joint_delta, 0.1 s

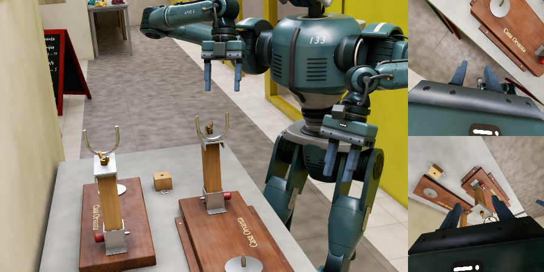R joints 113 40 -81 126 102 -91 65, 358 -94 1136, 28 12 -95, -40 92 0, 70. L joints 109 71 -108 122 81 -71 -137, 443 288 1006, 35 -6 -94, -17 -98 0, 40. Torso joints 408. Base. Camera 1373 740 1477, -70 -63 -34, -65 76 -6

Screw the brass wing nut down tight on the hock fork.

done
